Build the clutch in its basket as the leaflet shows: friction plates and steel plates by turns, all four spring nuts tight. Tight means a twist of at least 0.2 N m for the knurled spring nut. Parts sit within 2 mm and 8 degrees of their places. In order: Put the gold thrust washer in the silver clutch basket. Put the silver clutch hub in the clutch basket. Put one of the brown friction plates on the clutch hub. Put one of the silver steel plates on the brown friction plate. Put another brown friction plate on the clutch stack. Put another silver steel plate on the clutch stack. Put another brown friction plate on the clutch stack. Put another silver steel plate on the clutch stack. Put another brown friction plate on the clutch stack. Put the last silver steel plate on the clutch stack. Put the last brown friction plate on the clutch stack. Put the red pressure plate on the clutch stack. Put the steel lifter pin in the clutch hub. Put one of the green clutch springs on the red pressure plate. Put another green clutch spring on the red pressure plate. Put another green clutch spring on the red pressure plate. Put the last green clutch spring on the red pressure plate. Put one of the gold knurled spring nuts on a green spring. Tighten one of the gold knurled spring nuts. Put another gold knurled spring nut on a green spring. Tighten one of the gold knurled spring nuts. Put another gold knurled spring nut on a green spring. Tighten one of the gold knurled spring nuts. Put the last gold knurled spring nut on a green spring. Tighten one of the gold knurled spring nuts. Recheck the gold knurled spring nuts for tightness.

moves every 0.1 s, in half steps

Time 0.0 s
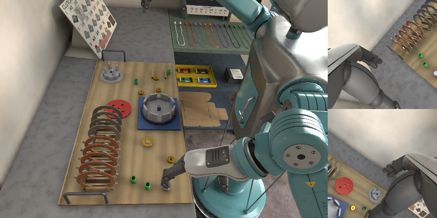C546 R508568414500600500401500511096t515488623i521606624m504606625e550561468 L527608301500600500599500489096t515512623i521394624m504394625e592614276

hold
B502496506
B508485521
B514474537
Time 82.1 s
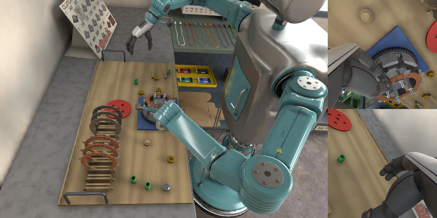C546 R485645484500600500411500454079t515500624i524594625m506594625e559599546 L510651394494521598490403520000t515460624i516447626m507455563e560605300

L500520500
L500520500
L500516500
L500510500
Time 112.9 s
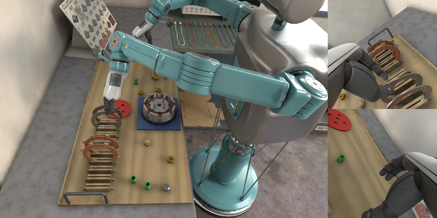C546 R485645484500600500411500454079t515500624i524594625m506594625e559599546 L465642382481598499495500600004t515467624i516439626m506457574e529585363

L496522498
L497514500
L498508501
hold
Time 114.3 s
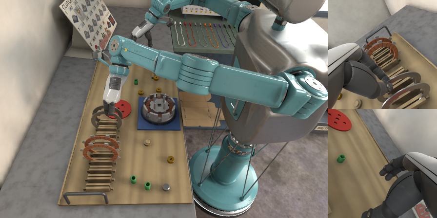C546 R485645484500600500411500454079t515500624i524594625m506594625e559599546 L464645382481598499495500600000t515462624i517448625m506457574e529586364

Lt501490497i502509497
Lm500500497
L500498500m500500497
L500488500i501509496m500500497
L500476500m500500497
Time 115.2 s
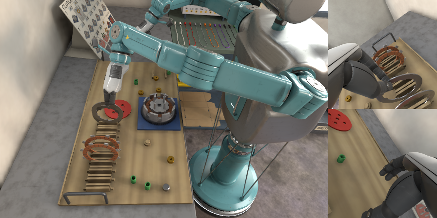C546 R485645484500600500411500454079t515500624i524594625m506594625e559599546 L467631382481598499495500600000t515461624i517448625m506457566e531579362

L537410501503500500500e520440477
L540420501507500499500e521444472
L537446501516500497500m500499498e519454467
L532470502523502497500e520462458
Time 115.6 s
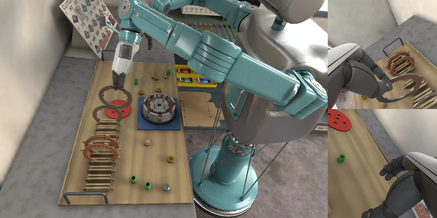C546 R485645485500600500411500454079t515500624i524594625m506594625e559599546 L475615382481598505496494600000t515461624i517448625m506456564e535567356

L531492503530502496500e518474449
L529506505536502494500e519484441
L529512505539502494500e517496435
L528512503537500496500e514508435
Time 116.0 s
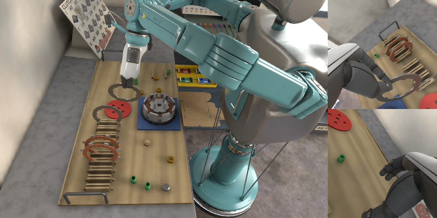C546 R485645485500600500411500454079t515500624i524594625m506594625e559599546 L481615384484594529497470595000t515461624i517448625m506456563e539563343

L528512503537500496500e516514433
L529514505537502496500
L529514505537502496500
L529514505537502496500
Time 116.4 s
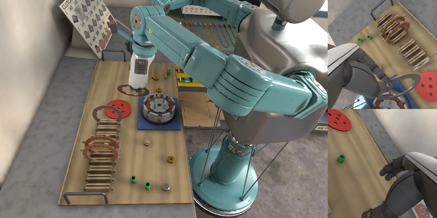C546 R485645484500600500411500454079t515500624i524594625m506594625e559599546 L487617386486585551496448585000t515461624i517448625m506456563e543567329

L528514503537502496500
L529516505539502494500
L529518505539502494500
L528522506537502496500
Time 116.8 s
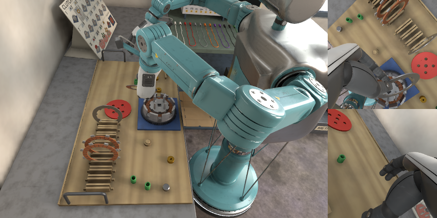C546 R485645484500600500411500454079t515500624i524594625m506594625e559599546 L494620388490565575495424565000t515461624i517448625m506456563e547575316

L531528506537502496500
L532532508539502497500
L533534506539502497500
L533536509537502496500
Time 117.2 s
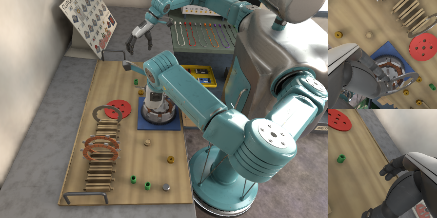C546 R485645484500600500411500454079t515500624i524594625m506594625e559599546 L501626391492541591494409541000t515461624i517448625m506456563e554586306

L533538509537502496500
L532538508537502496500
L528542506536502497500
L523548507532502498500
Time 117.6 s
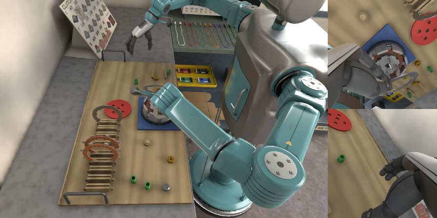C546 R485645484500600500411500454079t515500624i524594625m506594625e559599546 L508634393494516599491402515000t515461624i517448625m506456563e561598299

L515554506523502497500
L507554502516500497500
L503544500512500498500
L502530499507500499500
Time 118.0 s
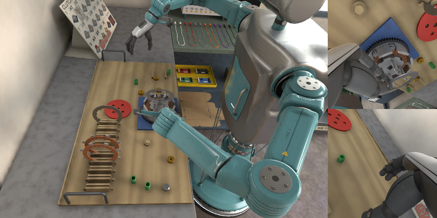C546 R485645484500600500411500454079t515500624i524594625m506594625e559599546 L510644394495502600490401502000t515461624i517448625m506456563e564606298

L500514500
hold
L500500500
hold
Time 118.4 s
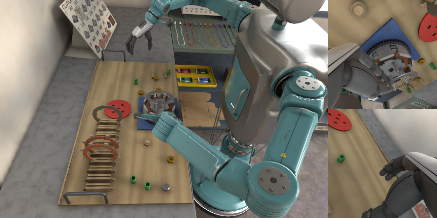C546 R485645484500600500411500454079t515500624i524594625m506594625e559599546 L510646394495501600490401500000t515461624i517448625m506456563e564607298

hold
L500504500502500499500
L500510500504498499500
L500518500504498499500
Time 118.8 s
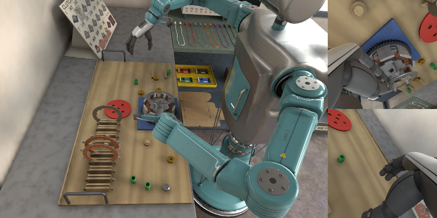C546 R485645484500600500411500454079t515500624i524594625m506594625e559599546 L510647394495500600489401499000t515461624i517448625m506456563e564608298

L501522502506498498500
L501520502
L500514500
L500512500
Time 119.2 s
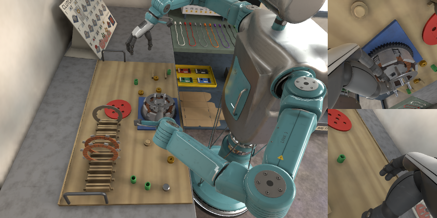C546 R485645484500600500411500454079t515500624i524594625m506594625e559599546 L510650394494497600488401496000t515461624i517448625m506456563e564610298

L500514500
L500518500
L500520500502500499500
L500516500
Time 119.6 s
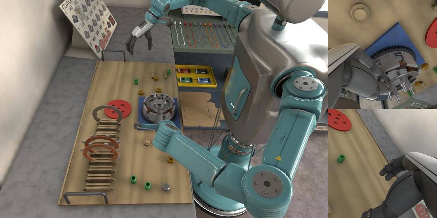C546 R485645484500600500411500454079t515500624i524594625m506594625e559599546 L510654394494497600488401496000t515461624i517448625m506456563e564612299

L500512500
hold
hold
hold
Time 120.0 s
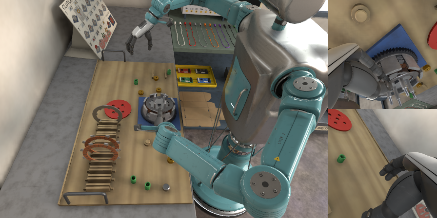C546 R485645484500600500411500454079t515500624i524594625m506594625e559599546 L510656394494497600488401496000t515461624i517448625m506456563e564613299

Lt501495499i501504499
Lt500501500i500501500
Li500499500
Lt500501500i500499500
Lt501501500i500498500
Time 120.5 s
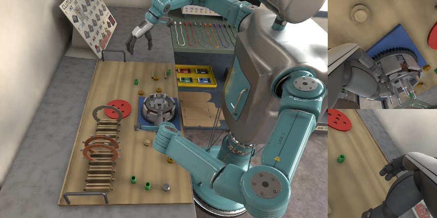C546 R485645484500600500411500454079t515500624i524594625m506594625e559599546 L510656394494497600488401496000t515463624i517447625m506456563e564613299

Lt500503500i499497500
Li499496499
Lt500501499
hold
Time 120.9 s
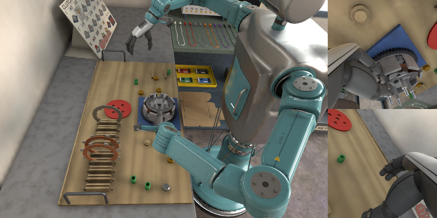C546 R485645484500600500411500454079t515500624i524594625m506594625e559599546 L510656394494496600488401496000t515465624i516445625m506456563e564613299

Li499496501
L501500482t500501501i499493501m500500503
L501494448t500502501i499491501m500501504
L502492442i499493501m500501508e529484479
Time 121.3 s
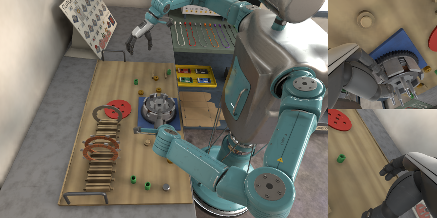C546 R485645485500600500411500454079t515500624i524594625m506594625e559599546 L510655391494497600488401496002t515466624i516441625m506456564e567612297

L502496468i500499501
Li500502500
L498500501i500503500m500500502
Lm500500502
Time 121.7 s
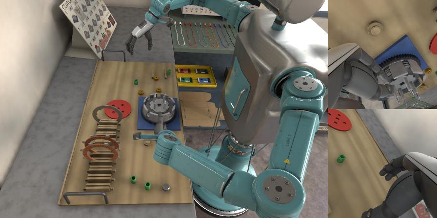C546 R485645485500600500411500454079t515500624i524594625m506594625e559599546 L510654385494497600488401496004t515467625i516438626m506457571e568611296

L499492498m500500502
L499478496m500500502
L500460490497498500500
L497442484493498501500
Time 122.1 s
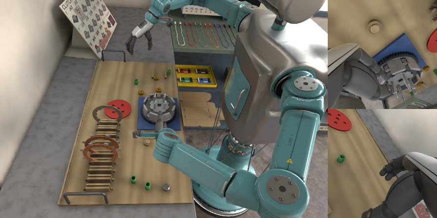C546 R485645484500600500411500454079t515500624i524594625m506594625e559599546 L510650383493497600488401496004t515467625i515439626m507457574e570609295

L491438479485500504500
L483446475478498505500
L477458475471496505500
L474466474467496506500
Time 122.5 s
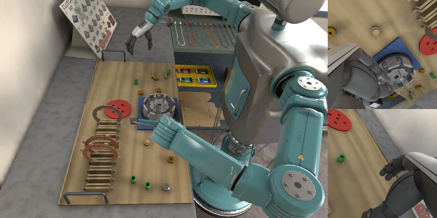C546 R485645484500600500411500454079t515500624i524594625m506594625e559599546 L507639378491512599491401512004t515467625i515439626m507457574e570602294

L473472476464496506500
L470480475464496506500
L470486475462496507500
L472490474462496507500
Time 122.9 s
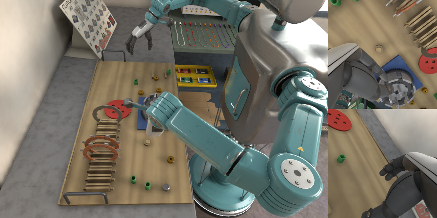C546 R485645484500600500411500454079t515500624i524594625m506594625e559599546 L500635372487538592495408538004t515467625i515439626m507457574e565595296

L471494477464494506500e474470518
L472496479465494508500e475468520
L471496477463496509500
L473496476462496507500
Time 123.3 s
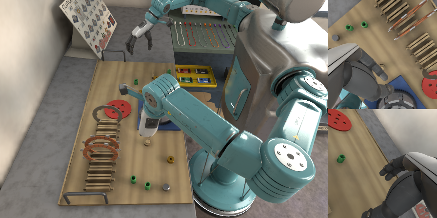C546 R485645484500600500411500454079t515500624i524594625m506594625e559599546 L494635367481560578498421561004t515467625i515439626m507457574e560589300

L472496479464496506500
L472496479464496506500
L471496477462494507500
L472498479462494507500
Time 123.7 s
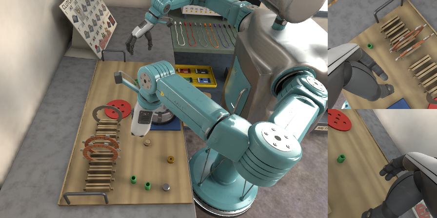C546 R485645484500600500411500454079t515500624i524594625m506594625e559599546 L489635362477576561499437578004t515467625i515439626m507457574e554585306

L472498479464496506500
L472498479464496506500
L471498480463496509500
L471498480463496509500e475480536
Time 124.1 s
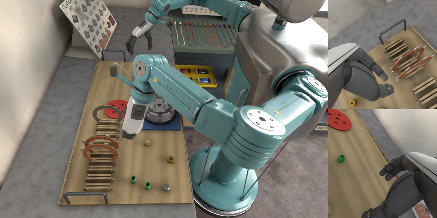C546 R485645484500600500411500454079t515500624i524594625m506594625e559599546 L482635355470589534498464593004t515467625i515439626m507457574e548581313

L471498477462494507500
L472500479464494506500
L472504481467496506500
L473512483469496507500
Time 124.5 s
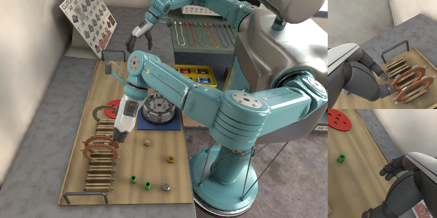C546 R485645484500600500411500454079t515500624i524594625m506594625e559599546 L475635349465593509496489599004t515467625i515439626m507457574e543579321

L477518488478498505500
L484520493487498503500
L489516496
L496508498498500501500
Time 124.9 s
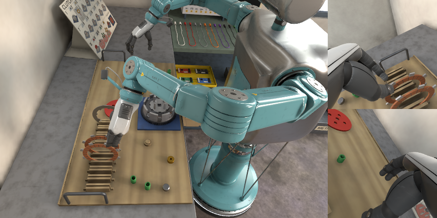C546 R485645484500600500411500454079t515500624i524594625m506594625e559599546 L472638347463593498495500600004t515467625i515439626m507457574e540581325

hold
hold
L500500500
L497504500
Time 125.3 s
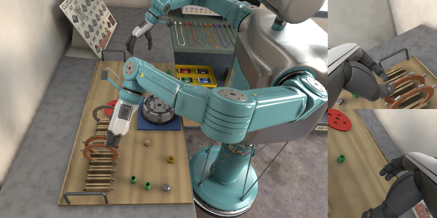C546 R485645484500600500411500454079t515500624i524594625m506594625e559599546 L471639347462593498495500600004t515467625i515439626m507457574e540581325

L497510500
L494516499
L490524498501500502500
L489524499
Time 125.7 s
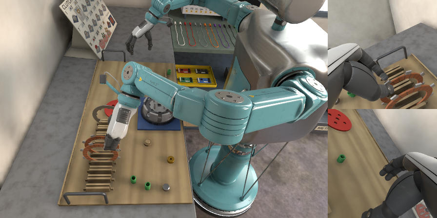C546 R485645484500600500411500454079t515500624i524594625m506594625e559599546 L470643347462592498495500600004t515467625i515439626m507457574e539583326

L493518501e497504505
L496510501
hold
hold
Lt500497500i500503500
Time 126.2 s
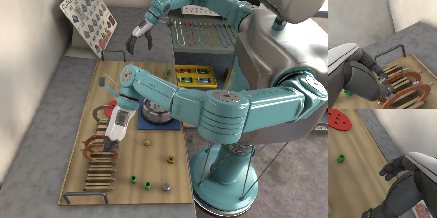C546 R485645484500600500411500454079t515500624i524594625m506594625e559599546 L469645347462592498495500600004t515467625i515439626m507457574e538584327

Lt500495500i501506500
Lt500495500
Lt500495500i501506500
Lt500495500i501506500
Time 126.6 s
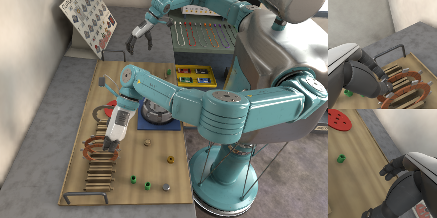C546 R485645484500600500411500454079t515500624i524594625m506594625e559599546 L469645347462592498495500600000t515462625i516444626m507457574e538584327

Lt500497499i500504499
Lt500496498i500505498
Lt501491496i501507496m500500497
Lt501488496i501507497
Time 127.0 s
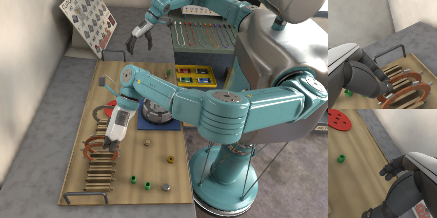C546 R485645484500600500411500454079t515500624i524594625m506594625e559599546 L469645347462592498495500600000t515462625i516448626m507457573e538584327

Lt501487496i501508497m500500497
L500490500i502510497m500500497
L502476499t501490497i502511496m500500497
L504454499
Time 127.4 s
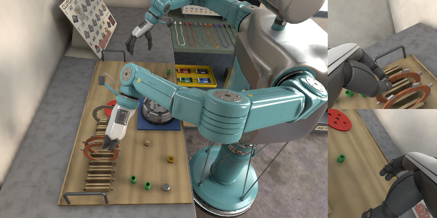C546 R485645484500600500411500454079t515500624i524594625m506594625e559599546 L469642346462592498495500600000t515460624i517447626m507457569e539583326

L510436500m500500497
Re500498500 L520420502e518456491
L530410502m500500497e524450488
L537410504502500499500e526454487
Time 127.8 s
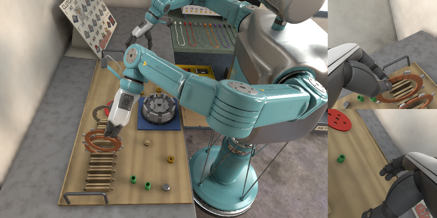C546 R485645484500600500411500454079t515500624i524594625m506594625e559599546 L473626347462592498495500600000t515460624i517447626m507457566e542574324

L539420507506502498500m500499498e527462483
L535444515513502497500e523474484
L532470523521502494500e523478484
L529494530529504492500m500499498e520484484
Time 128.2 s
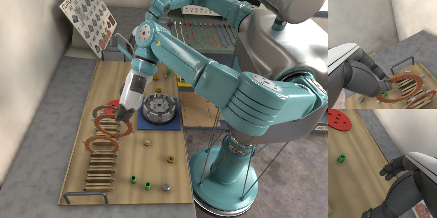C546 R485645484500600500411500454079t515500624i524594625m506594625e559599546 L481614350464593507496491599000t515460624i517447626m507456564e548568321

L529508536534504491500
L527514537535506490500
L526516538537506491500
L527516537537504491500
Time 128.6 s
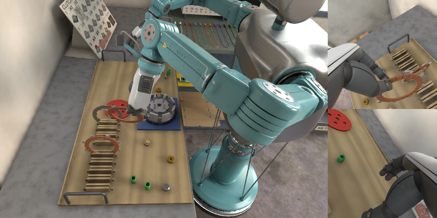C546 R485645484500600500411500454079t515500624i524594625m506594625e559599546 L487616359470590532499466594000t515460624i517447626m507455562e551570316

L529514539537504491500
L527514537537506491500
L527516537537506491500
L527518537535506490500
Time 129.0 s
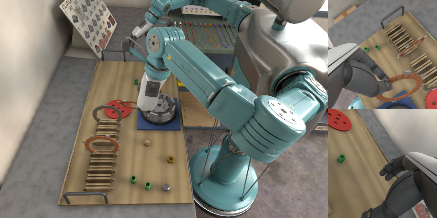C546 R485645484500600500411500454079t515500624i524594625m506594625e559599546 L492618367476581553499445583000t515460624i517447626m507455562e553575310

L529520539535506490500e512526477
L528524541537504491500e514524479
L529530543537504491500
L531536545537506491500
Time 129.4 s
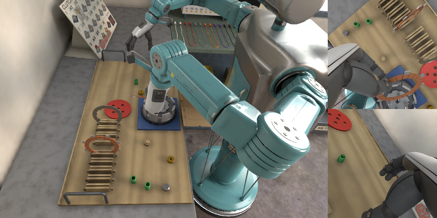C546 R485645484500600500411500454079t515500624i524594625m506594625e559600546 L500624378485563576497423564000t515460624i517447626m507455562e555581306

L531538545537506491500
L532540543537504491500
L532542543535504490500t503489496
L527546537534506491500
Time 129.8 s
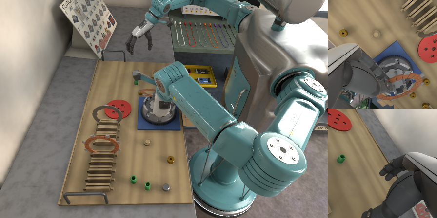C546 R485645484500600500411500454079t515500624i524594625m506594625e559599546 L506630387490545589493411544000t515460624i517447626m507455562e558590302

L521550532529504492500
L513552520522502495500
L506552508516502497500
L503542500510502497500
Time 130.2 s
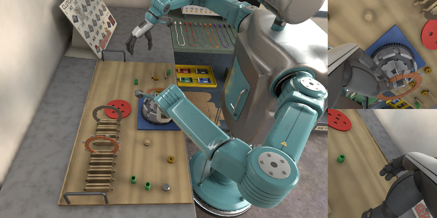C546 R485645485500600500411500454079t515500624i524594625m506594625e559599546 L510642394495526596490404525000t515460624i517447626m507455562e559599300

L500530500506502498500
L500514500
hold
hold
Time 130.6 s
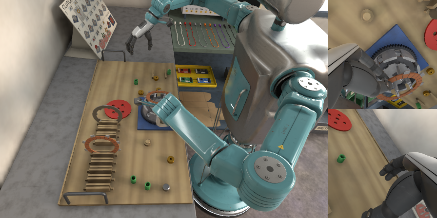C546 R485645484500600500411500454079t515500624i524594625m506594625e559599546 L510645394496523597489403523000t515460624i517447626m507455562e559602300

L500500500
hold
L500506500
L498510501503498500500
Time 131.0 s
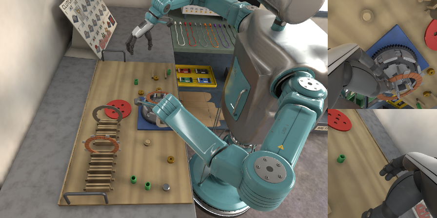C546 R485645484500600500411500454079t515500624i524594625m506594625e559599546 L510646394496523597489403523000t515460624i517447626m507455562e559602300

L498518501506498501500
L498522501506498501500
L501520502504498499500
L501514502504500499500
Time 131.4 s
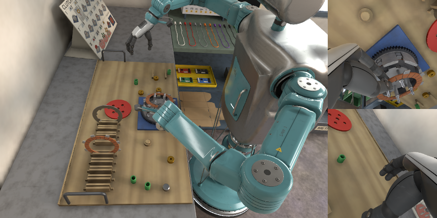C546 R485645484500600500411500454079t515500624i524594625m506594625e559599546 L510650394494519598489402519000t515460624i517447626m507455562e560604300

L500512500503500500500
L497512500
L500516500
L501518502
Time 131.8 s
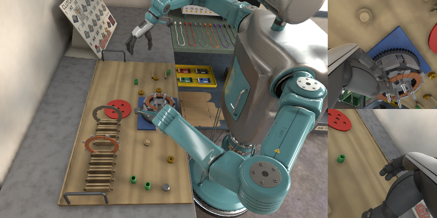C546 R485645484500600500411500454079t515500624i524594625m506594625e559599546 L510653394494519598489402518000t515460624i517447626m507455562e560606300

L500516500
L500510500
L500506500
hold
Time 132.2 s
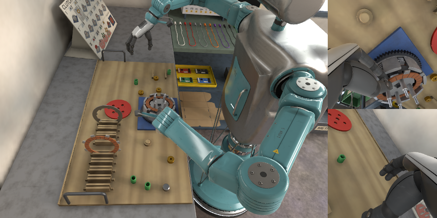C546 R485645484500600500411500454079t515500624i524594625m506594625e559599546 L510655394494519598489402518000t515460624i517447626m507455562e560607300

hold
hold
Lt501495498i501505498
Lt500499500i500501500
Lt500501500i500499500
